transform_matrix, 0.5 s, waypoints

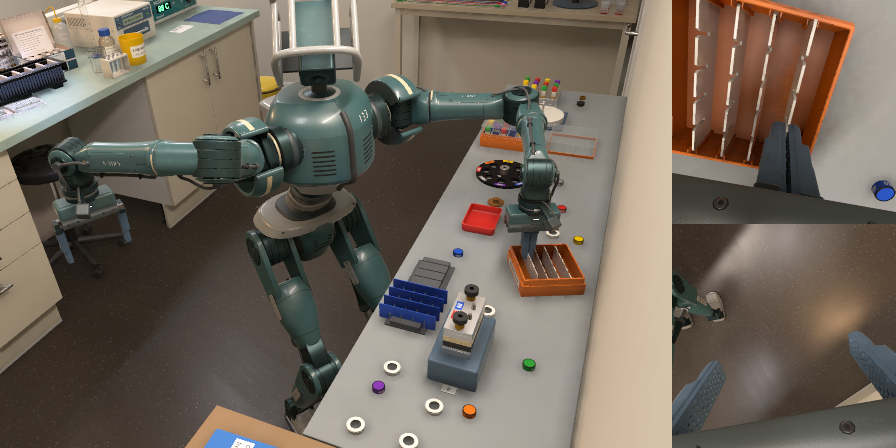R 57 -590 192, 0 0 -100, 0 -100 0, 110. L 509 235 54, 0 1 -100, -58 -81 -1, 1. Base. Camera 1226 -757 915, -70 46 -55, 57 82 -5
right matrix: 1.000 0.000 0.000 0.057 0.000 -1.000 0.000 -0.590 0.000 0.000 -1.000 0.192; gripper: 0.110
left matrix: 0.814 -0.580 0.004 0.509 -0.580 -0.814 0.013 0.235 -0.004 -0.012 -1.000 0.054; gripper: 0.001
base: 0.000 0.000 0.000

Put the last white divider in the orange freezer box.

left matrix: 0.814 -0.580 0.004 0.509 -0.580 -0.814 0.012 0.235 -0.003 -0.012 -1.000 0.041; gripper: 0.000
